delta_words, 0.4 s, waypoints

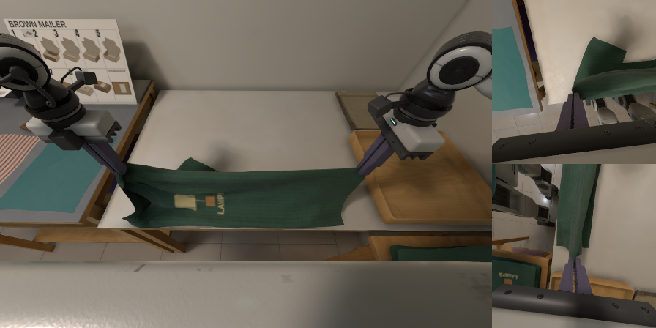R 303 388 247, 0 100 -5, 0 5 100, 4. L -325 388 246, 0 100 -5, 100 0 0, 2. Base. Head 0 56. Camera 1357, 0 83 56, 100 0 0

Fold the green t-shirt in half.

R right 1 down 23 away 22 tipnear 2 close 4 L left 1 down 22 away 21 tipnear 2 close 2 B500500500 E500500
